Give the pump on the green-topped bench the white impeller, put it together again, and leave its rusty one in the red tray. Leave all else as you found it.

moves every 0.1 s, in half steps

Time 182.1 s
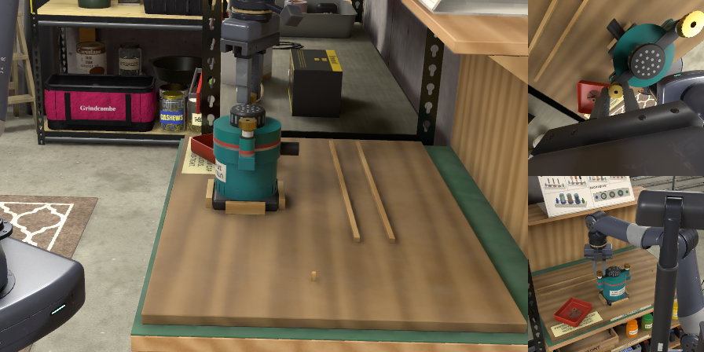C520 R497587583500600500445500416025e420521549

R497500499499610498500
R497500499500610500500
R497500499500612500500
R497500499500610500500
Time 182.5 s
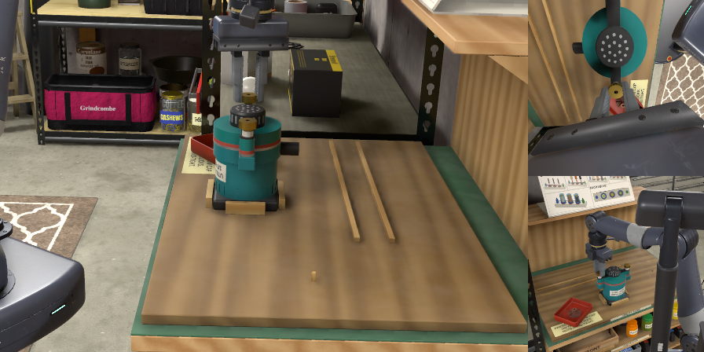C520 R497587583500600500404500474025e420521549

R498500501499610498500
R498500501499610498500
R498500501499612498500
R500500500499610498500
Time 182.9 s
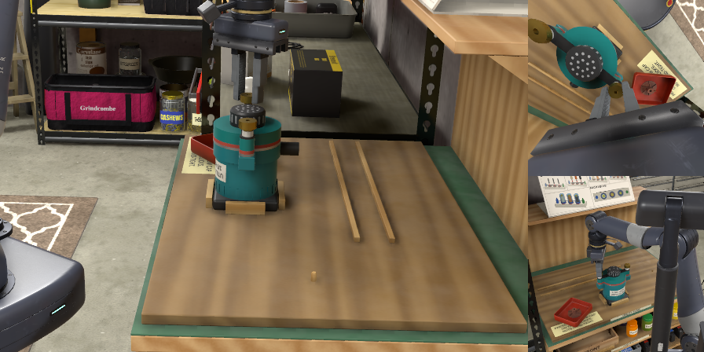C520 R497587583500600500421500562025e420521549

R500500500499610498500
R500500500499612498500
R500500500499610498500
R499500498499610498500
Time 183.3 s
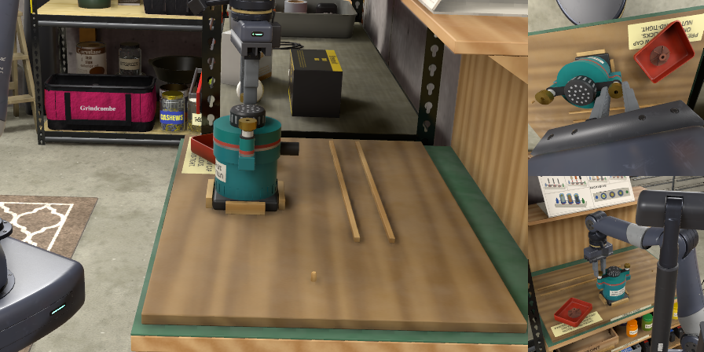C520 R497587583500600500492500600025e420521549

R499500498499612498500
R499500498499612498500
R499500498497610499500
R499500498497610499500
